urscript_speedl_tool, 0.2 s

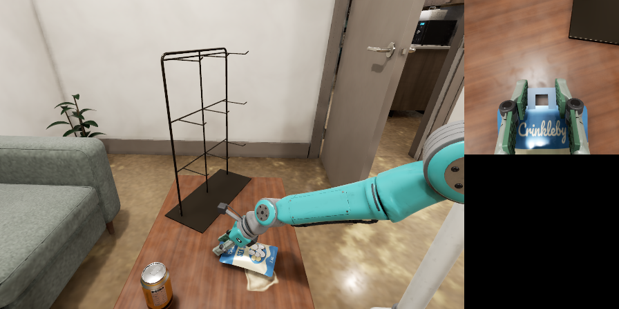R -35 603 531, -61 76 21, 32 -1 95, 35. Camera 628, 0 46 89, 100 0 0

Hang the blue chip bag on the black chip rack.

speedl(in_tool([-0.001, 0.002, -0.003, 0.00, -0.02, 0.00]), a=5)
rq_move(187)
